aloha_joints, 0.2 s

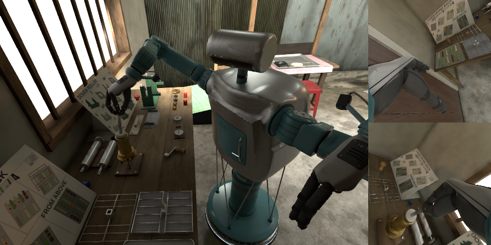R joints 146 46 -106 115 77 -66 64, 565 -160 275, 24 4 -97, 96 16 25, 0, tips 15 36 124, 20 46 124, 4 56 126. L joints -61 82 135 120 105 -108 25, 328 440 306, 0 0 -100, -100 0 0, 96, tips 15 12 123, 21 -106 124, 4 -106 125. Torso joints 185. Base. Camera 631 523 642, -36 -74 -56, -88 47 -6
[-1.069, 1.434, 2.360, 2.086, 1.825, -1.892, 0.441, 1.00, 0.015, 0.012, 0.123, 0.021, -0.106, 0.124, 0.004, -0.106, 0.125, 2.555, 0.808, -1.845, 2.000, 1.351, -1.152, 1.126, 0.00, 0.015, 0.036, 0.124, 0.020, 0.046, 0.124, 0.004, 0.056, 0.126, 0.185, 0.000, 0.000, 0.000]

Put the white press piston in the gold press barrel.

[-1.068, 1.434, 2.360, 2.086, 1.825, -1.892, 0.440, 1.00, 0.015, 0.012, 0.123, 0.021, -0.106, 0.124, 0.004, -0.106, 0.125, 2.555, 0.814, -1.845, 2.016, 1.345, -1.156, 1.137, 0.00, 0.017, 0.046, 0.121, 0.020, 0.041, 0.123, 0.004, 0.048, 0.122, 0.185, 0.000, 0.000, 0.000]
